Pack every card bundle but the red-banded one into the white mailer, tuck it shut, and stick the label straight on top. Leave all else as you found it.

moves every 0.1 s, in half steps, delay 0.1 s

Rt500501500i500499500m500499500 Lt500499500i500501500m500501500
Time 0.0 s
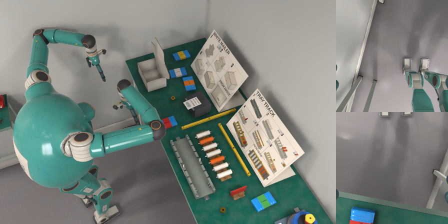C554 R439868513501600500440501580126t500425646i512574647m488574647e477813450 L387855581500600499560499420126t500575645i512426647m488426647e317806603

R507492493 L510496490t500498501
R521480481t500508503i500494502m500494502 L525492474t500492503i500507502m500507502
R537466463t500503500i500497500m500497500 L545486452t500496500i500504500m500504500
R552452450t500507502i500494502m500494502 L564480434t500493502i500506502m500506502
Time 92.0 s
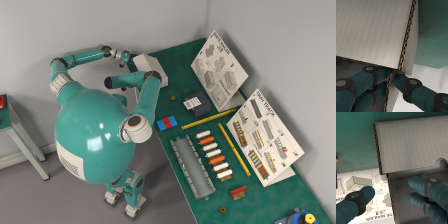C554 R451874579573548549448492585058t500461646i512537647m488537647e471811530 L450878624591542503488520597000t500510645i512494646m488493647e332845586

R451486479478470509500e489432500
R450486486478470509500e499450499
R449482496478470509500m500501500
R449478504478470509500
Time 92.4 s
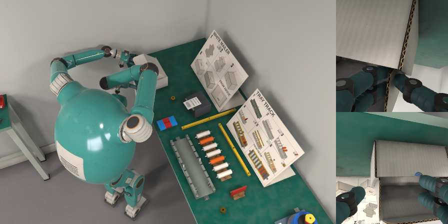C554 R441872577559559555432500573065t500458646i512541647m488540647e470799530 L450878624591542503488520597000t500510645i512494646m488493647e332845586

R449474510478468509500
R454472517478468509500
R457470525478470509500e515488495
R464464538478470509500e517490494
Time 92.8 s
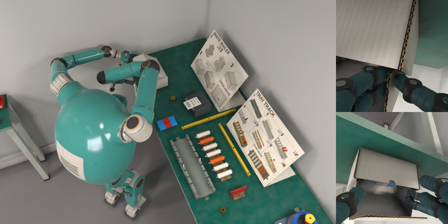C554 R431866580542572555417506555065t500458646i512541647m488540647e472795529 L450878624591542503488520597000t500510645i512494646m488493647e332845586

R475464545478468509500
R486462550480468509500 Lt500492497i500503499m500506497
R495460553480468509500
R507458554479470508500
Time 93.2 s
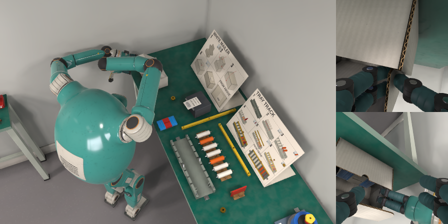C554 R425858589524583550406508533065t500458646i512541647m488540647e476792527 L450878624591542503488520597000t500510645i512493646m488493646e332845586

R520460555478470509500
R533462553478468509500
R544462550480468509500
R552466544480468509500
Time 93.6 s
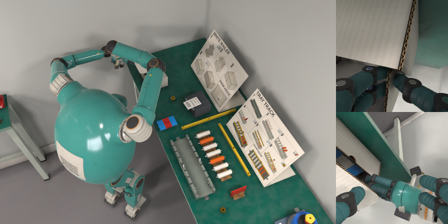C554 R430850601508592539401505510065t500458646i512541647m488540647e479793526 L450878624591542503488520597000t500509645i512493646m488493646e332845586

R559472536479468508500
R570478530479468508500
R576484522479468508500
R581498510479468508500
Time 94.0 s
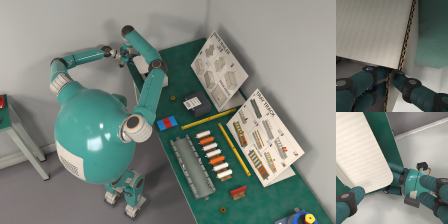C554 R446844608493597521401496483065t500458646i512541647m488540647e479795527 L450878624591542503488520597000t500509645i512493646m488493646e332845586

R579514500480468506500
R559528492483472506500
R534536488486478506500
R512530490492488503500
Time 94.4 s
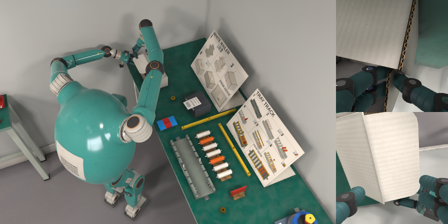C554 R458848606484599507407488466065t500458646i512541647m488540647e474799528 L450878624591542503488520597000t500509645i512493646m488493646e332845586

R504514496497496500500
hold
hold
R493510499
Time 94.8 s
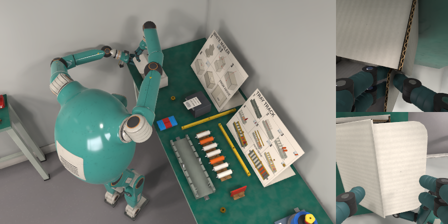C554 R459851605483599504408486463065t500458646i512541647m488540647e474800529 L450878624591542503488520597000t500509645i512493646m488493646e332845586

R487524496501500499500
R489532498
R493534499 Lt500494498m500505498
R496532499 Lt500498499i500501499m500502499
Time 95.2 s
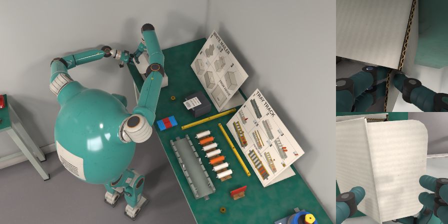C554 R457857605484599505408487463065t500458646i512541647m488540647e477804528 L450878624591542503488520597000t500509645i512493646m488493646e332845586

R499528499 Lt500501500i500499500m500499500
R500516500 Lt500502500i500498500m500498500
L497500500t500504500i500497500m500497500
L484492496t500505500i500496500m500496500
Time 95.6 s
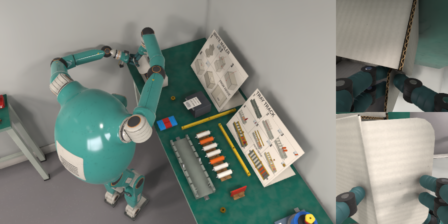C554 R457861604484599505408487463065t500458646i512541647m488540647e477806528 L450878624591542503488520597003t500511645i512491646m488491647e332845586

L469484493t500508500i500492500m500493500
R500502500 L453480489t500507500m500494500
R500502500501500499500 L440482493499500504500t500503500
R499508499504500490500t500499500e513492498 L435484513493500516500
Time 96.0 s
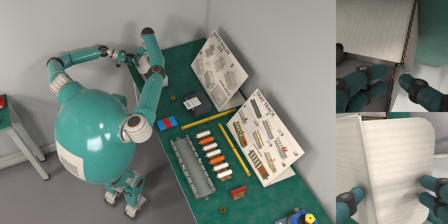C554 R457861605484599505408487463066t500458646i512541647m488540647e478806528 L442876622590543503488520597017t500519645i512484646m488485647e323840584

R497512500508502480500 L440484532489500526500m500499500
R499516501511504474500 L453478533487500532500
R500516500512504473500i500496500m500496500 L464470521488500533500
R503518500510502471500t500503500i500497500m500498500 L475470512491500527500
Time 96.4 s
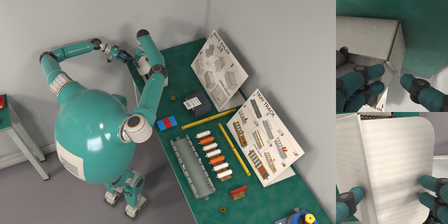C554 R457864605503599512407507465066t500457646i512541647m488540647e480804527 L429871627579562498483525595018t500519645i512483646m488484647e321827587

R504522501510502471500t500507500i500495500m500496500 L483476506492500520500
R509526503511502474500 L492488503495500511500
R513526504509504476500t500506499i500494499m500496499
R520524505508504480500t500505499i500493499m500495499
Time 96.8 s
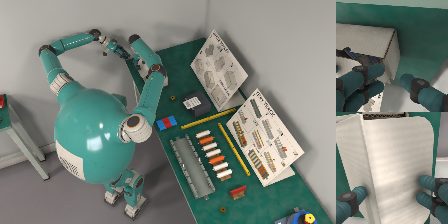C554 R459868605520596519409526467058t500463646i512539647m488537647e479804528 L426868628572569496480527594018t500519645i512483646m488483647e323822589

R524522509508502483500t500505499m500494499
R527520509505502486500i500494500m500494500
R523518508502502489500t500503500m500493500
R506518503500500497500t500503500i500496500
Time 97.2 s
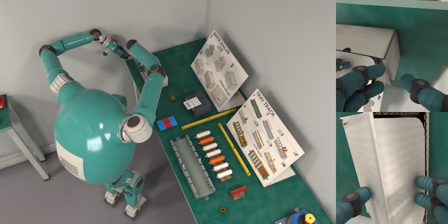C554 R463872607533592523413539471048t500468644i512533646m488533646e477805528 L427868628572569496480527594018t500519645i512483646m488483647e323822589

R490518499496498507500m500496500
R477518495496498510500t500501500i500501500m500500499
R471520492497500509500t500499500i500502500m500502500
R469522490t500499500i500504500m500503500
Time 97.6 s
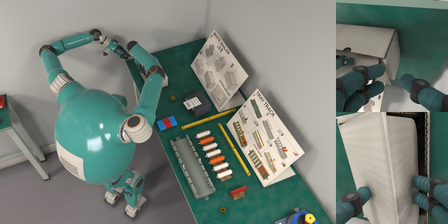C554 R461875606529593522412535469052t500464645i512533646m488534646e477808528 L427868628572569496480527594018t500519645i512483646m488483647e323822589

R469520490t500500499i500504500m500504500
R470524491t500500499i500505500m500505500
R473526491500500500500t500498500i500505500m500505500
R481528494t500498500m500504500e487508502
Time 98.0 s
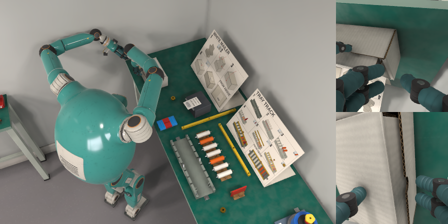C554 R455880604529593522411535470063t500458645i512538646m488538646e475810529 L427868628572569496480527594018t500519645i512483646m488483647e323822589

R490524496t500499501
R497516497
Ri500501501
Rt500503501
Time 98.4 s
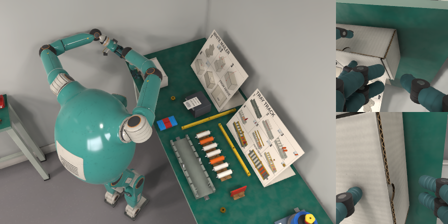C554 R453883604529593522411535470069t500455645i512541646m488540646e474811529 L427868628572569496480527594018t500519645i512483646m488483647e323822589

Rt500504500
hold
R500506500t500505500
R500510500t500505500
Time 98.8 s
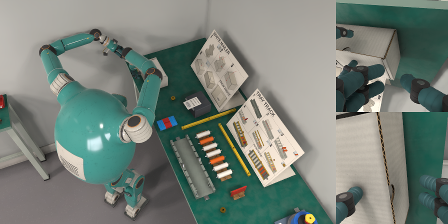C554 R453884604529593522411535470068t500456646i512541647m488540646e474811529 L427868628572569496480527594018t500519645i512483646m488483647e323822589

Rt500505500
R500510500
Rt500506500
R500508500
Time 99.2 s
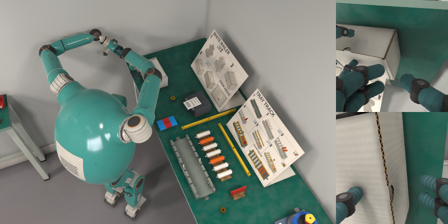C554 R453884604530593522412536470068t500456645i512541647m488540646e473811529 L427868628572569496480527594018t500519645i512483646m488483647e323822589

Rt500507500
hold
Rt500508500
R500506500
Rt500509500
hold
R500504500 L503500500t500497500i500504500m500504500
R500486500t500509500 L512502493500504506500t500496500m500505500
R500464497499498501500t500508500i500496500m500496501 L528506485500508511500i500504500m500505500
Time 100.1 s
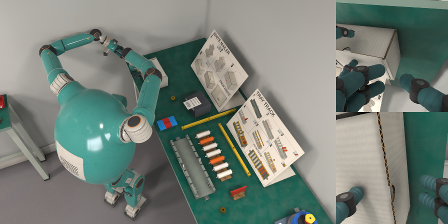C554 R453882604529593522412535470061t500463646i512541647m488540646e474811529 L428868627570571494481526595012t500516645i512486646m488487647e324823590

R511440480501498490500t500509500i500488500m500488501 L548508482502514518500t500496500i500505500m500505500
R521432457505498480500t500512500i500488500m500488500 L560508488501520525500t500496500m500505500
R533450432509498473500t500512500i500488500m500488500 L560494509501520528500i500505500m500505500
R544474415510498469500t500506500i500489500e552446480 L555474529501520528500t500496501i500505500m500505500
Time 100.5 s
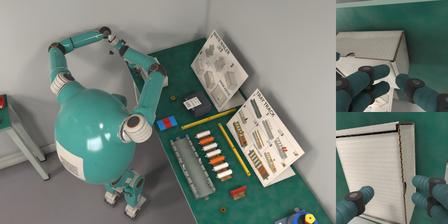C554 R459870593543586528419550470035t500475646i512528647m488527647e482800527 L440868627555582486490523597003t500512645i512491647m488492647e341823596

R548492408509500467500t500504500i500494500m500494500 L552458532501522528500t500496501i500505500m500504500
R552500406507500469500t500501500i500498500m500498500 L552450524501522528500t500496500i500504500
R555506409506498470500t500505499i500498499m500497499 L553450514502520530500t500499500i500501500
R558512412508498471500t500501500i500497500m500497500 L551452507502520530500t500496498i500503499m500504499
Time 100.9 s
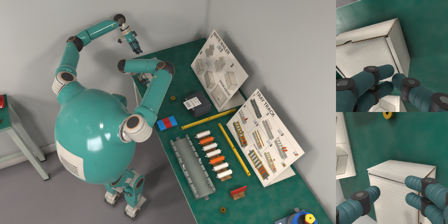C554 R470869573561572534433569473027t500479645i512523647m488523647e491793522 L451858631534592480502521598000t500508646i512495647m488496647e368815600

R565516422506500473500t500503499i500497499m500497499 L541464500501516523500t500493497i500505498m500506498
R576518428505500474500t500499500i500499500m500498500 L528474499502512516500t500492496i500506497m500507497
R578518431505500477500e533498482 L513488501t500495498i500503498m500504498
R578516431506500479500e532498481 L504496501t500499500i500501500m500501499
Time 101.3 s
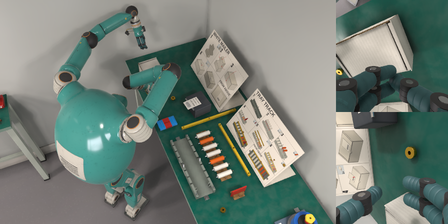C554 R484872559571560537445580476025t500479645i512521646m488521646e498792518 L456853631524595478507521598000t500505644i512497645m488498646e385808597

R576514428505500480500
R571514424504500481500 L500502500500500500500
R568514421505500483500
R566512424504500484500 Lt500498499
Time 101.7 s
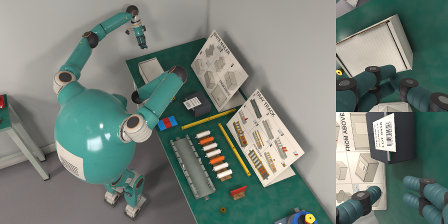C554 R502875540579546541458589480026t500478645i512521647m488521646e506794513 L456853631524595478507521598000t500506645i512496646m488497646e385808597

R553508437502500489500
R535506456501500493500
R518504478501500496500
R507502493
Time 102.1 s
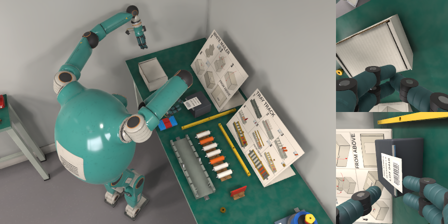C554 R508876532581542542463591481026t500478645i512521647m488521646e511796510 L456853631524595478507521598000t500506645i512496646m488497646e385808597

hold
hold
R506514505 L500500500
R512528511t500504500i500496500m500496500
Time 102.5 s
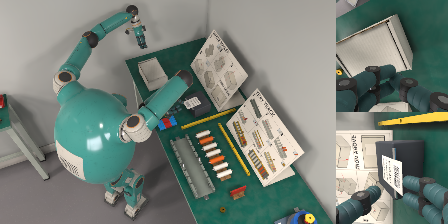C554 R509877533581542541463591481026t500478645i512521647m488521646e511796510 L456853631524595478507521598000t500506645i512496646m488497646e385808597

R517536514501502499500i500495500
R522536515t500504500i500495500m500495500
R525526515t500504500i500495500m500495500
R525512515t500504500i500495500m500495500
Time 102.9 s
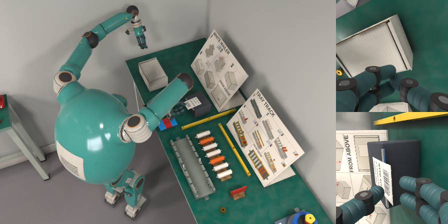C554 R513884536582541541463591481016t500483645i512516647m488516646e512801510 L456853632524595478507521598000t500506645i512496646m488497646e385808597

R526504513t500504500i500495500m500495500
R523502513t500504500i500495500m500495500e503488497
R514500508t500504500i500495500m500495500
Rt500504500i500495500m500495500
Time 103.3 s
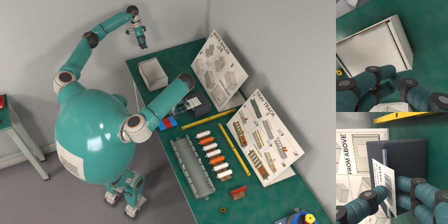C554 R518885538581541541463591481005t500488645i512510647m488510647e512799509 L456854631524595478507521598000t500506645i512496646m488497646e385808597

Rt500504500i500495500m500495500
Rt500504500i500495500m500495500
Rt500501500i500499500m500499500
Rt500503498i500498498m500498498
